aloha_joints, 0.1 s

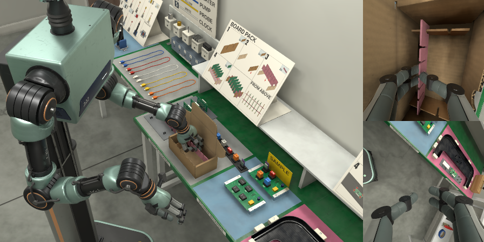R joints -10 6 131 13 -92 9, 440 -216 291, 47 15 -87, 89 -8 46, 20, tips 0 -19 145, 12 18 146, -12 18 146. L joints -17 5 94 -10 -60 54, 379 314 49, 31 22 -93, -61 -70 -37, 0, tips 0 1 142, 12 -13 148, -12 -13 147. Torso joints 909. Base. Camera 656 -916 1341, -20 72 -67, 96 26 0
[-0.299, 0.080, 1.649, -0.176, -1.042, 0.935, 0.00, 0.000, 0.001, 0.142, 0.012, -0.013, 0.148, -0.012, -0.013, 0.147, -0.173, 0.098, 2.288, 0.226, -1.612, 0.151, 0.16, 0.000, -0.019, 0.145, 0.012, 0.018, 0.146, -0.012, 0.018, 0.146, 0.909, 0.000, 0.000, 0.000]

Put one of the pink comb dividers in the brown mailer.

[-0.284, 0.069, 1.626, -0.200, -1.048, 0.934, 0.00, 0.000, -0.009, 0.137, 0.012, -0.004, 0.145, -0.012, -0.003, 0.144, -0.173, 0.098, 2.288, 0.226, -1.612, 0.151, 0.16, 0.000, -0.020, 0.145, 0.012, 0.018, 0.146, -0.012, 0.018, 0.146, 0.909, 0.000, 0.000, 0.000]
